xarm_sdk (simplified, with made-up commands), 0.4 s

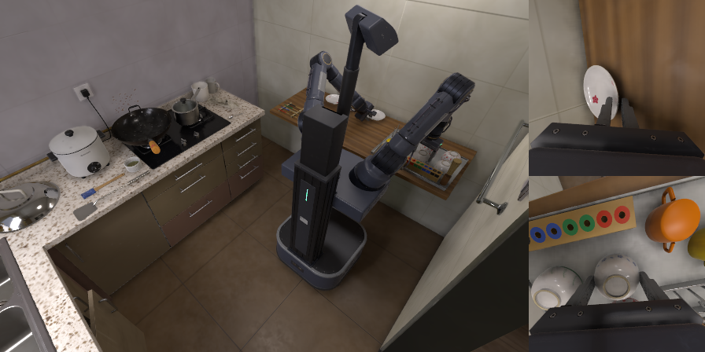R 430 -262 780, 0 0 -100, 17 99 0, 80. L 588 126 761, 66 -15 -73, -71 16 -68, 16. Base. Camera -914 -439 1782, 49 50 -72, 69 -73 -3
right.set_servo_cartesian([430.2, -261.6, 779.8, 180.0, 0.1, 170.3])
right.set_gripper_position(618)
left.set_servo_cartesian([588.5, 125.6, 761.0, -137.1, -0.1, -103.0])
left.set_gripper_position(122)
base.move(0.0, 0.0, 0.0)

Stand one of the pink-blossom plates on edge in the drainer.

right.set_servo_cartesian([430.4, -260.3, 778.2, 180.0, 0.1, 170.4])
right.set_gripper_position(573)
left.set_servo_cartesian([590.1, 125.1, 758.3, -137.2, -0.1, -102.9])
left.set_gripper_position(0)
base.move(-0.1, 0.1, 0.0)
